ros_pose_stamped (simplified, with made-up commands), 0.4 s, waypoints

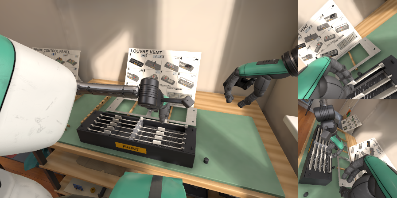R 426 -404 262, 11 15 -98, 54 82 19, 15, tips 15 32 124, 23 61 125, 6 62 125, -10 41 66, -21 39 60. L 497 -200 118, 12 -2 -99, -98 15 -12, 0, tips 16 -39 124, 24 -54 125, 7 -54 125, -10 -43 56, -22 -42 51. Base. Camera 24 -216 499, 84 12 -52, 14 -99 -1
right_pose: {position: {x: 0.4262, y: -0.4036, z: 0.2625}, orientation: {x: 0.283, y: 0.955, z: 0.088, w: 0.031}}
right_gripper: {position: 0.0148}
right_thumb: {thumb_x: 0.0154, thumb_y: 0.0318, thumb_z: 0.1241}
right_index: {index_x: 0.0233, index_y: 0.0614, index_z: 0.1250}
right_middle: {middle_x: 0.0058, middle_y: 0.0617, middle_z: 0.1250}
right_ring: {ring_x: -0.0095, ring_y: 0.0406, ring_z: 0.0663}
right_little: {little_x: -0.0209, little_y: 0.0393, little_z: 0.0595}
left_pose: {position: {x: 0.4965, y: -0.1998, z: 0.1182}, orientation: {x: -0.649, y: 0.759, z: -0.047, w: 0.036}}
left_gripper: {position: 0.0000}
left_thumb: {thumb_x: 0.0156, thumb_y: -0.0394, thumb_z: 0.1238}
left_index: {index_x: 0.0241, index_y: -0.0538, index_z: 0.1251}
left_middle: {middle_x: 0.0068, middle_y: -0.0536, middle_z: 0.1253}
left_ring: {ring_x: -0.0100, ring_y: -0.0426, ring_z: 0.0558}
left_little: {little_x: -0.0220, little_y: -0.0419, little_z: 0.0508}
base: {forward: 0.0000, left: 0.0000, turn_left: 0.000}

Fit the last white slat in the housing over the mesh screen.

right_pose: {position: {x: 0.4265, y: -0.4033, z: 0.2625}, orientation: {x: 0.283, y: 0.955, z: 0.088, w: 0.031}}
right_gripper: {position: 0.0149}
right_thumb: {thumb_x: 0.0154, thumb_y: 0.0315, thumb_z: 0.1238}
right_middle: {middle_x: 0.0058, middle_y: 0.0618, middle_z: 0.1250}
right_little: {little_x: -0.0216, little_y: 0.0394, little_z: 0.0590}
left_pose: {position: {x: 0.4970, y: -0.1984, z: 0.1122}, orientation: {x: -0.648, y: 0.759, z: -0.050, w: 0.039}}
left_gripper: {position: 0.0004}
left_thumb: {thumb_x: 0.0172, thumb_y: -0.0523, thumb_z: 0.1189}
left_index: {index_x: 0.0228, index_y: -0.0489, index_z: 0.1229}
left_middle: {middle_x: 0.0055, middle_y: -0.0476, middle_z: 0.1224}
left_ring: {ring_x: -0.0101, ring_y: -0.0424, ring_z: 0.0558}
left_little: {little_x: -0.0214, little_y: -0.0415, little_z: 0.0509}
